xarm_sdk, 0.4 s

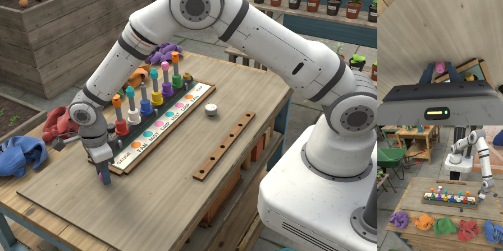R 559 325 28, 0 0 -100, 94 -35 0, 37. Base. Camera -104 746 752, 51 -61 -61, -78 -62 -4
arm.set_servo_cartesian([559.4, 325.2, 27.6, -179.9, 0.2, 69.5])
arm.set_gripper_position(283)
base.move(0.0, 0.0, 0.0)

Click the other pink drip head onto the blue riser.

arm.set_servo_cartesian([559.5, 325.1, 27.4, -179.5, -0.1, 69.5])
arm.set_gripper_position(12)
